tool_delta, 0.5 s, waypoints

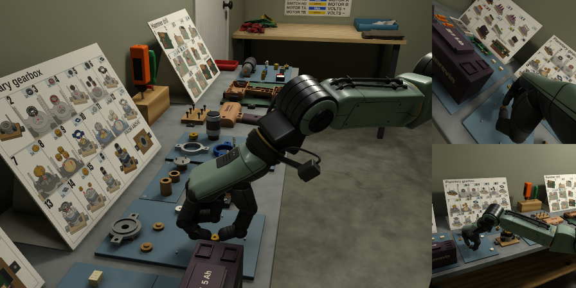R -4 414 532, -6 100 0, -100 -6 -4, 1, tips 22 41 128, 24 70 130, 8 52 83, -13 49 74. Camera 437, 0 42 91, 100 0 0

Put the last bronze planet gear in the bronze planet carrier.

R495500490500500500499t500505498i501496498m500501493r500501494
